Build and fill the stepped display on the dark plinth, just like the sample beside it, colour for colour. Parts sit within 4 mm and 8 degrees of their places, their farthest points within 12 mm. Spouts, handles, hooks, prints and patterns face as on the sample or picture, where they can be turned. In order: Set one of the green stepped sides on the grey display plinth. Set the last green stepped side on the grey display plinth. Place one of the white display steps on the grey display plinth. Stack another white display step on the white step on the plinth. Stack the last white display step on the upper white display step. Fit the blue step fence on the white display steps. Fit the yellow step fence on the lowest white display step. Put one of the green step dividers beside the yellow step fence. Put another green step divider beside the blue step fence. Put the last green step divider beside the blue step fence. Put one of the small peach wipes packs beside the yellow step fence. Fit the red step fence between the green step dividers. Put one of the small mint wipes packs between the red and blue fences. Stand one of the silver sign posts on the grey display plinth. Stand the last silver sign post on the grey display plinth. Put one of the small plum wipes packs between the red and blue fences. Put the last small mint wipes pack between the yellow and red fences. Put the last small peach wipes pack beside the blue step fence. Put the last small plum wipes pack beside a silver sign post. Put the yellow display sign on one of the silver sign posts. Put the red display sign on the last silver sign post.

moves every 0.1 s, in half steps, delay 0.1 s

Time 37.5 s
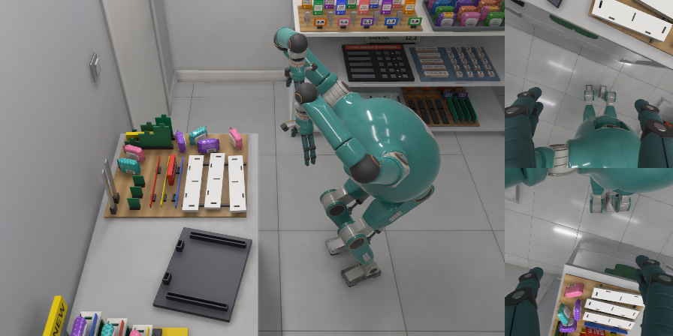C547 R538818648500600500531500405126t500425646i512574647m488574647e530795712 L540812570499600500468500595126t500575645i512426647m488426647e584790522

hold
R500496500 L500496500
R500490500e498492498 L502488500e502488502
R502480500e500482500 L502478502e505478503
R502470502e504470501 L502470502e507468503
R502460502e509462502 L500462500e507462505
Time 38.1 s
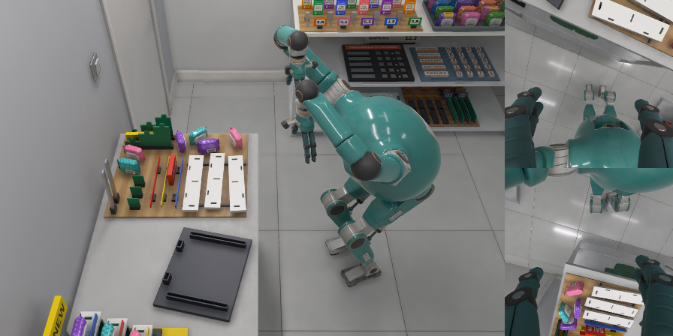C547 R538815648500600500531500405126t500425646i512574647m488574647e530793712 L540809570499600500468500595126t500575645i512426647m488426647e585788522

R502452500e510456500 L500454500e506458507
R500450500500500502500e510454498 L500450500e504458509
R500452500e510454500 L500450500500500502500e506456507
R500454500e511454502 L502454502e508456506
R500456500e509456502 L502456500e508456506
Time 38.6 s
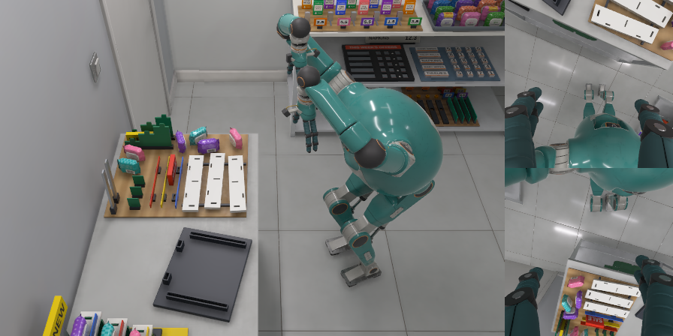C547 R539801648499600500531501405126t500425646i512574647m488574647e533781712 L541795570498600500468499595126t500575645i512426647m488426647e587776524

R500458500e507458503 L500458500e506456507
R500458500e509458502 L500458500498500500500e506456507
R502460500e507460503 L500460500e505460505
R502458502e509458502 L500458500e505458505
R502458500498500502500e507460503 L502458500e507458503
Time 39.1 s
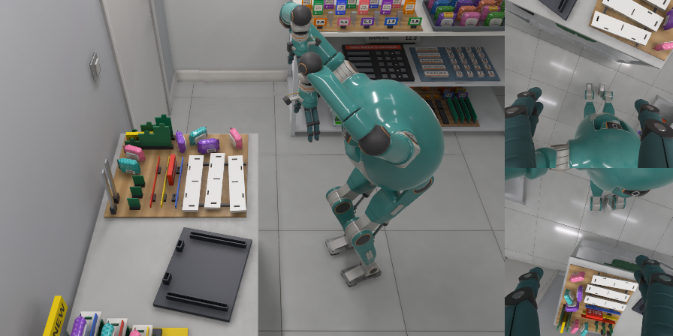C547 R539789648499600500531501405126t500425646i512574647m488574647e535769712 L541783570498600499468500595126t500575645i512426647m488426647e588764526

R502458500e507458503 L502456502500500502500e507458503
R500456500e509456502 L502456502e507456505
R502454502e509456502 L502456502e508456506
R502458502e509458502 L502458500e508456506
R500458500e511456502 L500456500e510456508
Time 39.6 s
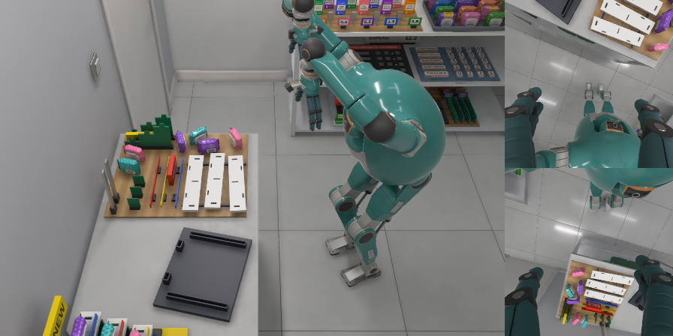C547 R540777648498600500531500405126t500425646i512574647m488574647e538757713 L542771570497600500468499595126t500575645i512426647m488426647e590752527

R500456500e513454501 L500456500e510456510
R502458500e513456501 L502458502e510458510
R502460500e515458501 L502460500e513458511
R500462500e516460500 L500462498e514460515
R496468501e516466500 L496468499e512464518
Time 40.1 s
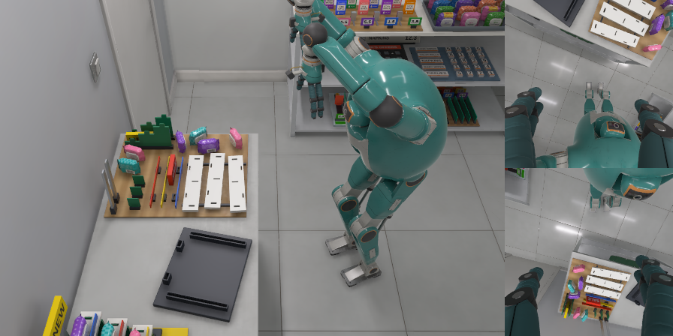C547 R540765648498600500531500405126t500425646i512574647m488574647e541745713 L542759570497600500468499595126t500575645i512426647m488426647e593740530

R496476499e521468501 L494478499e517466521
R493486497502500498500e518476500 L493490497500500498500e514476517
R491500496e507492496 L491504496e502494510
R491504496500500498500 L491508496502500498500
hold
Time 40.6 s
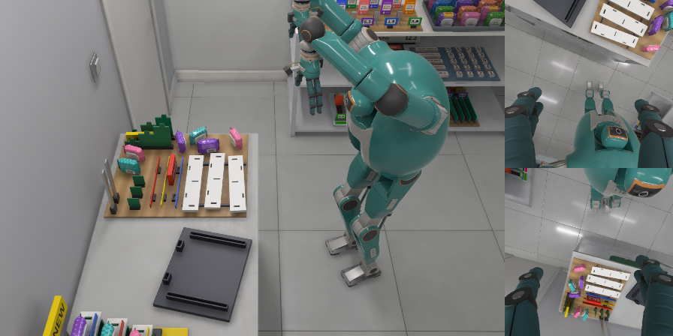C547 R538761648500600501531501405126t500425646i512574647m488574647e546738713 L540756570499600500468500595126t500575645i512426647m488426647e596733535

hold
hold
R505496503
R502498502
hold
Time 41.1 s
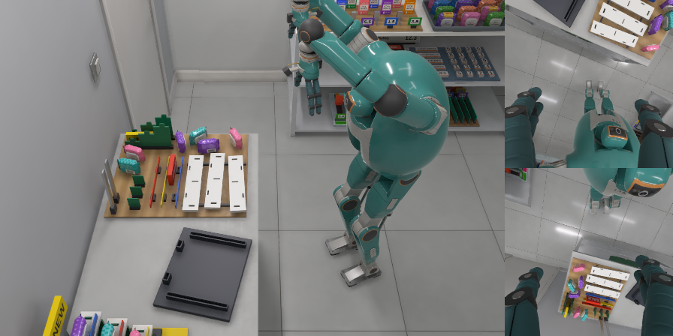C547 R538761648500600500531500405126t500425646i512574647m488574647e545738713 L540756570499600500468499595126t500575645i512426647m488426647e596733535

hold
hold
hold
Rt500501500i500499500m500499500 L504498499
Rt500509500i500491500m500491500 L513498493e517490492
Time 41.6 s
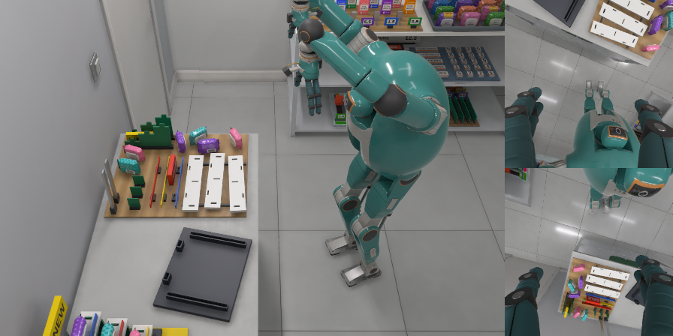C547 R538761648500600500531500405126t500425646i512574647m488574647e545738713 L540755570499600500468499595126t500575645i512426647m488426647e596733535

Rt500512500i500488500m500488500 L525498484e533482484
Rt500511500i500489500m500489500 L546496469e559480468
Rt500508499i500490499m500490499 L566496455e581476459
Rt500506500i500489500m500489500 L580498443e596478454
Rt500506500i500489500m500489500 L585500438e591494451
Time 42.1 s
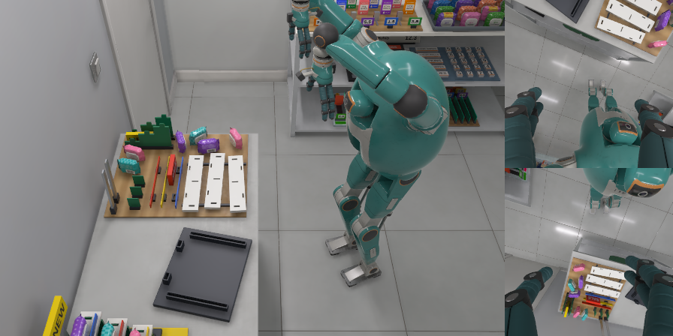C547 R538761648500600500531500405100t500440646i512557647m488557647e545738713 L552755561499600500468500595126t500575645i512426647m488426647e608729528

Rt500506500i500488500m500488500 L586498438
Rt500507500i500489500m500489500 L586496438
Rt500508500i500489500m500489500 L586500438
Rt500509500i500488500m500488500 L587498440e585522467
Rt500509500i500488500m500488500 L581498443e591508484
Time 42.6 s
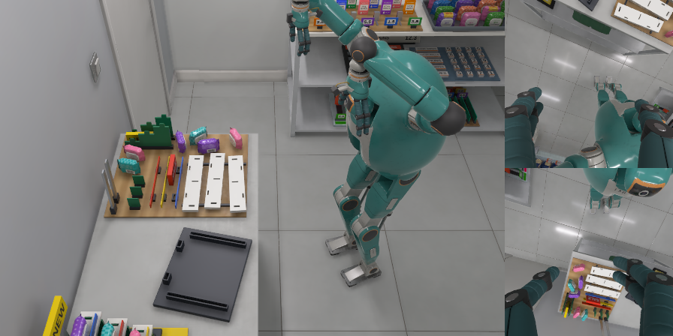C547 R538761647500600500531500405074t500450646i512540647m488540647e546738713 L576755544499600500468499595126t500575645i512426647m488426647e631733514

Rt500509500i500488500m500488500 L573498449e589504494
Rt500508500i500488500m500488500 L553494463e570498503
Rt500511500i500487500m500487500 L530502479e537500502
Rt500512500i500489500m500489500 L510502492e515500501
Rt500512500i500494500m500494500
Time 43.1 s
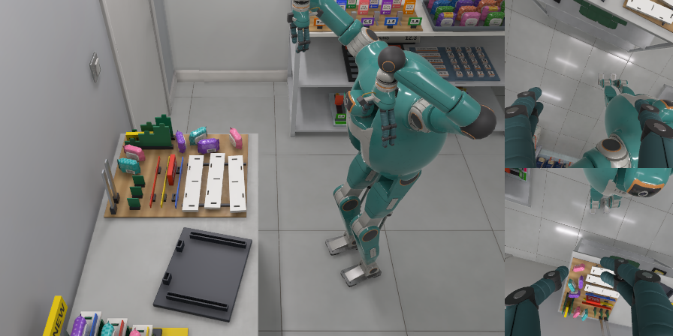C547 R538761648500600500531500405041t500464646i512522647m488522647e545738713 L590756534499600500468499595126t500575645i512426647m488426647e651734512

Rt500513500i500497500m500497500
Rt500504499i500498499m500498499
Rt500508497i500492497m500492497
Rt500504500i500499500m500499500
Rt500506499i500497499m500497499 B503500503
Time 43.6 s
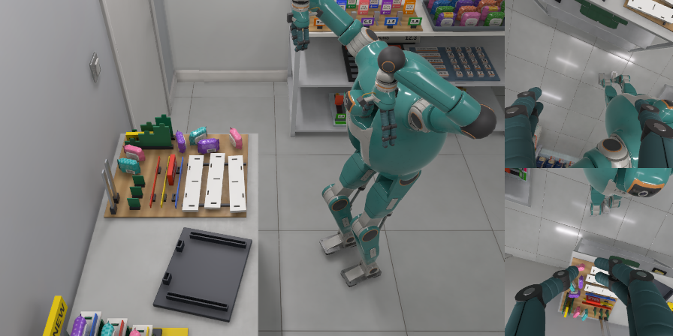C547 R538761648500600500531500405019t500478644i512514645m488514645e545738713 L590756534499600500468500595126t500575645i512426647m488426647e652734512

Rt500514495i500491497m500491497 B511499513
Rt500501501i500503501m500503501 B523499527
B535499541
Rt500494503i500507502m500507502 B545500553
B553500562
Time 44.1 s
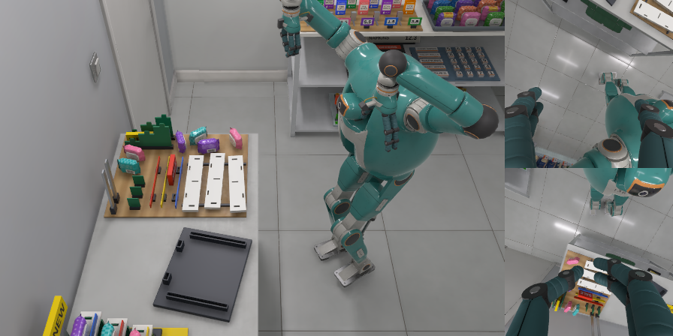C547 R527761636500600500540500409016t500483645i512515646m488515646e531738704 L589756527499600500459500591126t500575645i512426647m488426647e652734511

B558500568
B561500571
B561500572
B558501569
B553501563
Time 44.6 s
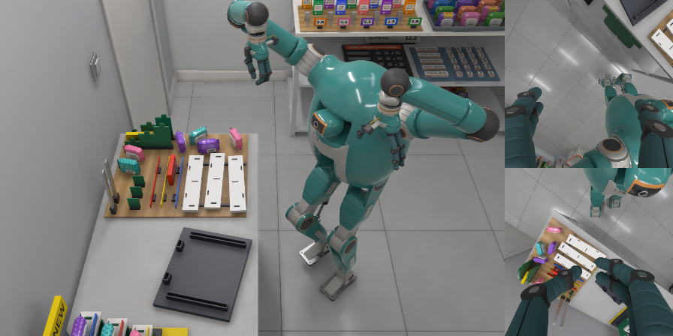C547 R498761595500600500563500422019t500482645i512517646m488517646e486738663 L588756507499600500437500577126t500575645i512426647m488426647e653734509

B546500555
B537499544
B526499531
B514499517
hold
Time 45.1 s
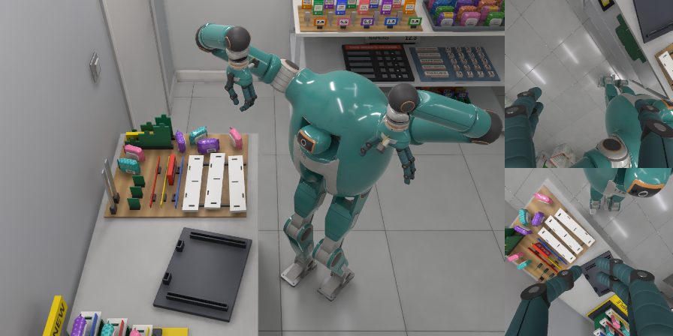C547 R487761565500600500576500434019t500482645i512517646m488517646e461738626 L590756493499600500424500565126t500575645i512426647m488426647e655734507

hold
hold
hold
hold
hold
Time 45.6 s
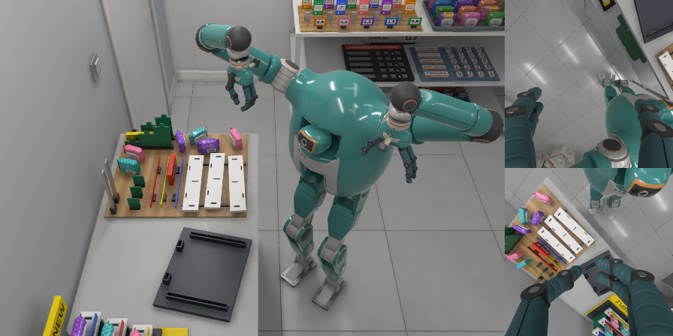C547 R488761565500600500576500435019t500482645i512517646m488517646e461738625 L591756494499600499424500565126t500575645i512426647m488426647e655734507

hold
hold
hold
hold
R489506505500510500500e499498515
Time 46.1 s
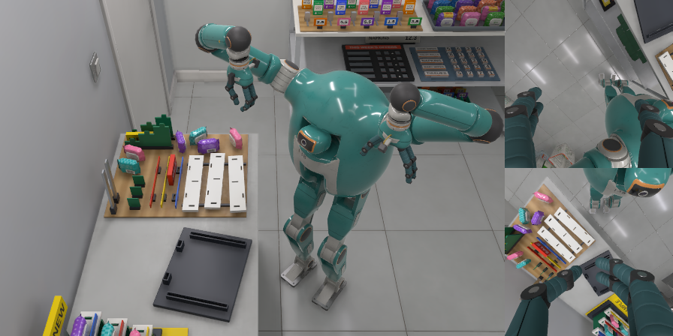C547 R488761565500600500576500435019t500482645i512517646m488517646e460738625 L591756494499600499424500565126t500575645i512426647m488426647e655734507

R476514512500522500500e496502528
R456528524500540500500e488514546
R438540536500558500500e483524561
R425550548500570500500e482532576
R420554555500576500500e488532585
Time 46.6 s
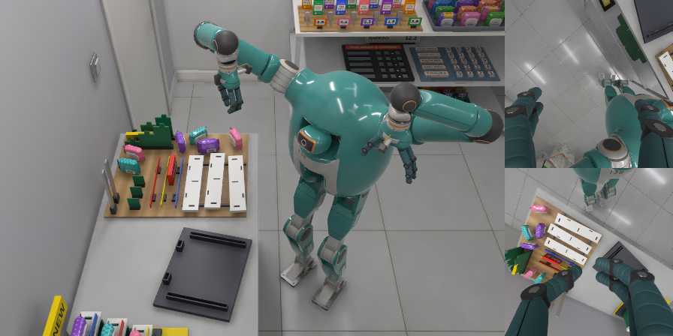C547 R477769572500600500547500412019t500482645i512517646m488517646e458741634 L591756494499600500424500565126t500575645i512426647m488426647e655734507

R424556562500578500500
R427554568500578500500
R432552571500578500500
R436554572500580500500
R440556573500580500500
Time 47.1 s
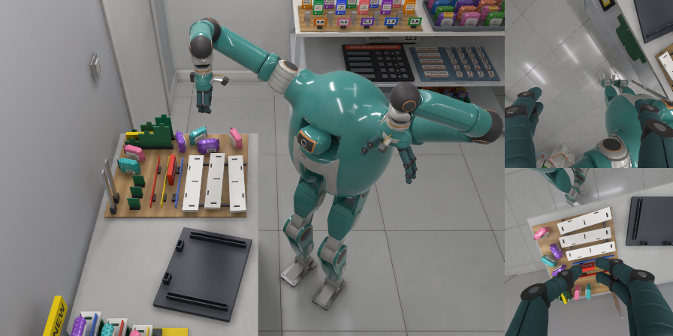C547 R456784590500600500474500403019t500482645i512517646m488517646e457751657 L591756494499600499424500565126t500575645i512426647m488426647e655734507

R442556570500578500500
R440554569500578500500
R435554568500578500500
R432556564500578500500
R430556563500580500500
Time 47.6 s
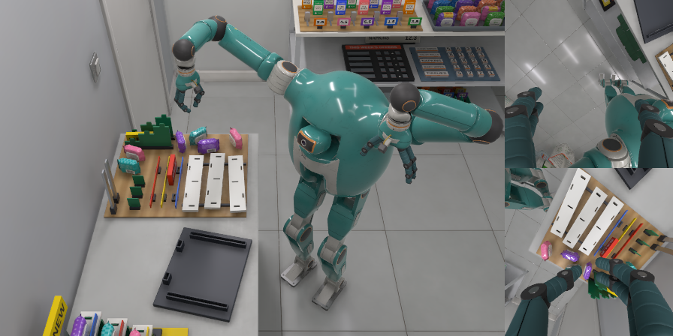C547 R439799609500600500415500448019t500482645i512517646m488517646e462760676 L591756494499600499424500565126t500575645i512426647m488426647e655734507

R430554563500580500500
R430554563500578500500
R428554563500578500500
R428554563500578500500
R430556563502578500500
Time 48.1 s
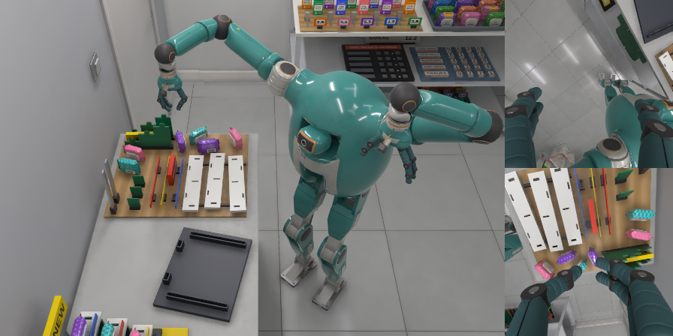C547 R420814627501600499402501521019t500482645i512517646m488517646e467763684 L591756494499600499424500565126t500575645i512426647m488426647e655734507

R430556563500578502500
R430554563500578502500
R430554563500578500500
R430554561500578500500
R430554561500578502500
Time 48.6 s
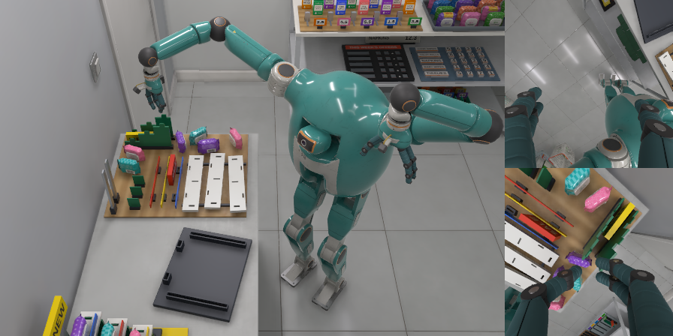C547 R400830645501600500443501583019t500482645i512517646m488517646e465764682 L591756494499600499424500565126t500575645i512426647m488426647e655734507

R435556558500572502500
R442556552500564502500e468514458
R457554538500548502500
R472546521500530502500
R489540513502514500500
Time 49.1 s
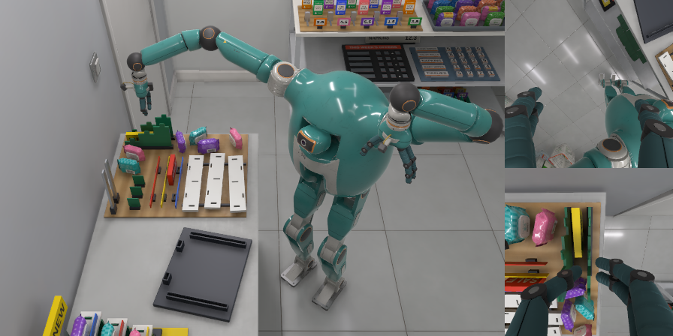C547 R385845659500600500498500600019t500482645i512517646m488517646e457768672 L591756494499600499424500565126t500575645i512426647m488426647e655734507

R497524503
R500512500
hold
hold
hold
R500504498
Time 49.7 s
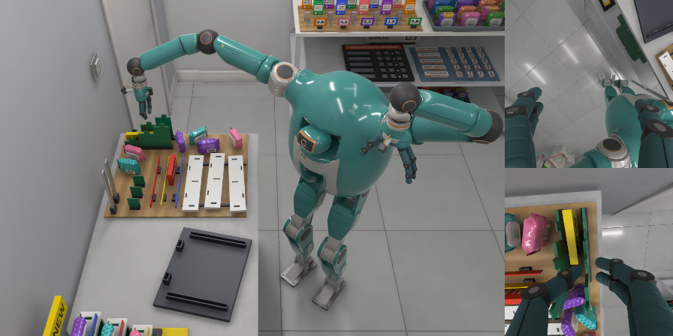C547 R384850659500600500502500600019t500482645i512517646m488517646e455770670 L591756494499600499424500565126t500575645i512426647m488426647e655734507

R503508497
R507516494
R509522494
R507528494500498500500
R505532497
